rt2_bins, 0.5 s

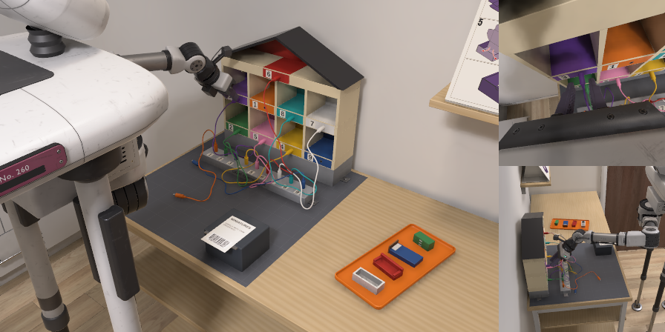R 845 241 212, 68 1 -74, 1 -100 0, 26. Base. Camera -218 -740 865, 64 55 -53, 64 -77 -2

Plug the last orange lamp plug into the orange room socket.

0 73 125 147 127 135 193 194 128 128 128
